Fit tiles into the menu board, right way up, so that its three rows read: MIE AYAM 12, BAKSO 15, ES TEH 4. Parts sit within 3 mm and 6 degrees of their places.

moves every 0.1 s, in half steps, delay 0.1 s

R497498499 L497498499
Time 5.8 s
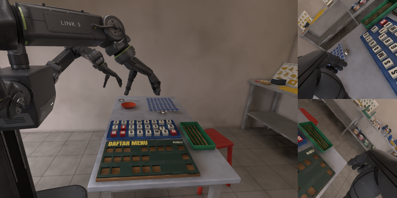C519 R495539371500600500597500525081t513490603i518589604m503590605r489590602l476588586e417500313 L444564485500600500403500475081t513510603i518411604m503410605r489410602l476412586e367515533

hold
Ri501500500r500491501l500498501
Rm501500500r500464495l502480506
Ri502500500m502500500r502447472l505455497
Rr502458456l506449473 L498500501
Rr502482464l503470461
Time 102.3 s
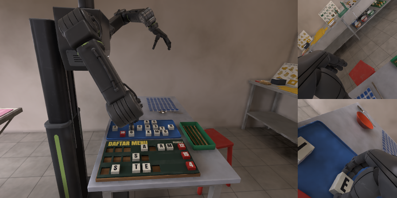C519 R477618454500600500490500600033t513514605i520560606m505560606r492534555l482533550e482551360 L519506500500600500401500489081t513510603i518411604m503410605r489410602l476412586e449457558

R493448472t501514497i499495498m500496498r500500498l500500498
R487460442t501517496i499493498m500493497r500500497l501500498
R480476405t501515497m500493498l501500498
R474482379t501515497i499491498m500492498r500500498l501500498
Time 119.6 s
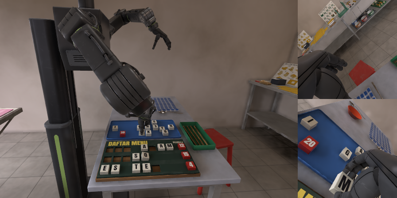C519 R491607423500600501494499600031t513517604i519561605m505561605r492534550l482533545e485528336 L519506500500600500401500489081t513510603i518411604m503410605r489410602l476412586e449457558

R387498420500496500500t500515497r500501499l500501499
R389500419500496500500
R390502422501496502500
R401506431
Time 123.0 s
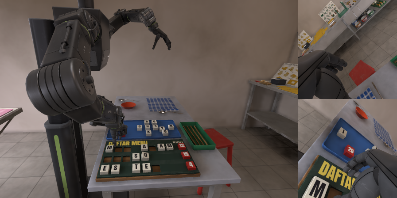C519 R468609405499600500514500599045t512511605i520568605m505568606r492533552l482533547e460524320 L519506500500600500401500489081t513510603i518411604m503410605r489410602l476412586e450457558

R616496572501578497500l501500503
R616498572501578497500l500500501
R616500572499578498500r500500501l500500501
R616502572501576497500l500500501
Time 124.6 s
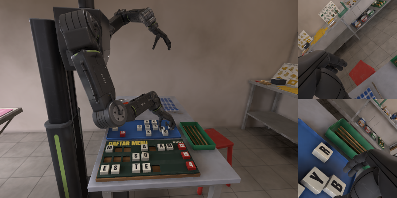C519 R527612442500600500600500507045t512511605i520568605m505568606r492534556l482533550e467562373 L519506500500600500401500489081t513510603i518411604m503410605r489410602l476412586e449457558

hold
hold
R501500497
hold
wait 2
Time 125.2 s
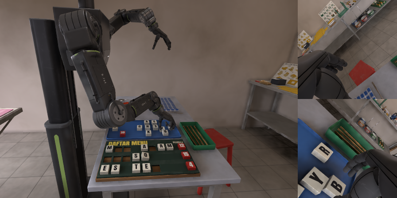C519 R527612442500600500600500508045t512511605i520568605m505568606r492534556l482533550e467562373 L519506500500600500401500489081t513510603i518411604m503410605r489410602l476412586e449457558

R498514501502500499500t501503500i500497500m500497500
R497526504t501505500i500495500m500494500
R497532504i500495500
R497528504t500505500i500495500m500494500
R498518501t500504500i500494500m500494500
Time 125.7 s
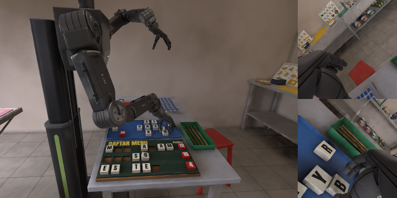C519 R527615443500600500600500508036t513514605i520564606m505563606r492534556l482533550e466563374 L519506500500600500401500489081t513510603i518411604m503410605r489410602l476412586e449457558

R497510499t500504500i500495500m500494500
Rt500505500i500494500m500494500
R497496499t500500499i500494500m500499500
R499474498t500505499i500498499m500497499
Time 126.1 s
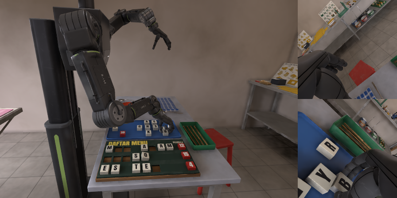C519 R527618443500600500600500508027t513518605i520558606m505557606r492534556l482533550e466563375 L519506500500600500401500489081t513510603i518411604m503410605r489410602l476412586e449457558

R496452496t501512498i500497499m500495498r500500498l500501498
R480448481t501518496i499495498m500493497l501500498
R459462462i499493498r500500497l501500498e481496452
R433478441t501517496i499491498m500491497l501500498e461492430
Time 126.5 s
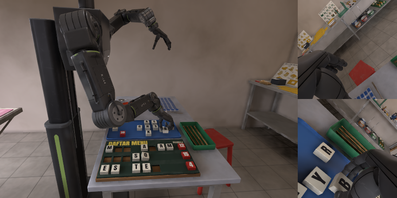C519 R526612442500600501600500508026t513519605i520557605m505557606r492534554l482533549e466563373 L519506500500600500401500489081t513510603i518411604m503410605r489410602l476412586e449457558

R416484425t501516496r500500498l500500498e446488413
R405486415m499491497r500500498l500500498e435480405
R400488411e432474402
R399490412i499492498r500500498l500500498e432464402
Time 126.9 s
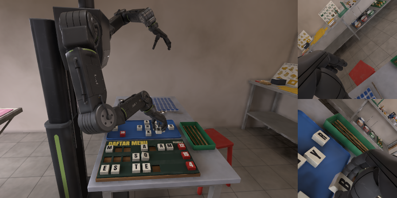C519 R514609431500600501600499508025t513519604i520556606m506557606r492534551l483533546e458561360 L519506500500600500401500489081t513510603i518411604m503410605r489410602l476412586e449457558

R399494412500498500500
R399496412r499500498l500501498
R399496412
R400496411
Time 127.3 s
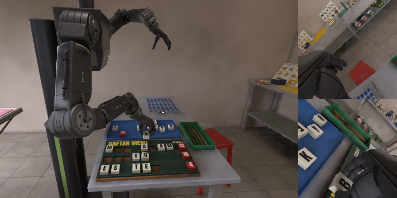C519 R498608417501600501600499508025t513519604i520557606m505557606r492534549l482533544e447554344 L519506500500600500401500489081t513510603i518411604m503410605r489410602l476412586e450457558

R401498413t502516496r500501499l500501499
R399500414e462414423
R399502414498498501500
R399504414
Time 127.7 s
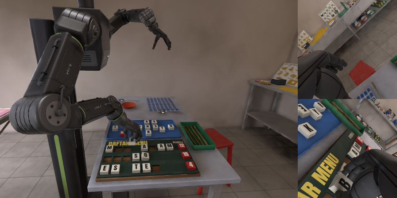C519 R482607402501600501600499508025t513519605i520557606m505556606r492535548l482535543e437542329 L519506500500600500401500489081t513510603i518411604m503410605r489410602l476412586e450457558

R402504414t501516496r500501499
R411506423
R423508435
R450506458
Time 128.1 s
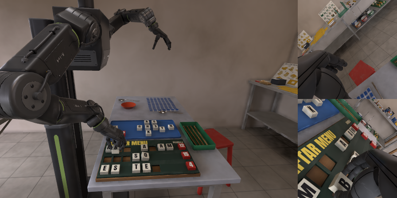C519 R466608388501600501600499509025t513519605i520557606m505556606r492535547l482535543e434527320 L519506500500600500401500489081t513510603i518411604m503410605r489410602l476412586e450457558

R473504477
hold
hold
hold
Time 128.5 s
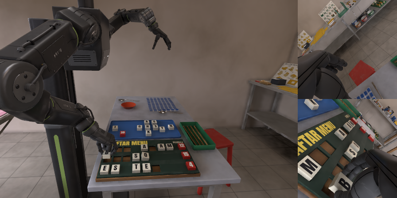C519 R460609382500600500600500509025t513519605i520557606m505556606r492536547l482535543e433522317 L519506500500600500401500489081t513510603i518411604m503410605r489410602l476412586e450457558

R500512504500496500500
R499522507500492500500
R499526507
R497522504
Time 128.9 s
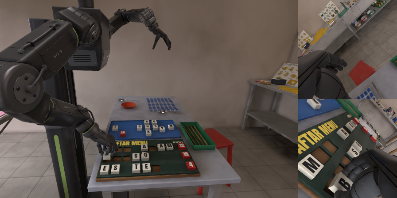C519 R460611383500600500599500512025t513519605i520557606m505556606r492536547l482535543e433523318 L519506500500600500401500489081t513510603i518411604m503410605r489410602l476412586e450457558

R498518501
R498516501
R500512500
hold
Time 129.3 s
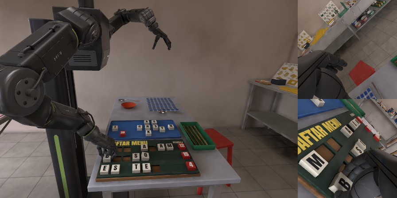C519 R460614383500600500599500513025t513519605i520557606m505556606r492536547l482535543e432525319 L519506500500600500401500489081t513510603i518411604m503410605r489410602l476412586e450457558

hold
hold
Rt500512497i499494498m500494498
R498498501500498500500t500504499i500498499m500498499
Rt500499500i500501500m500501500
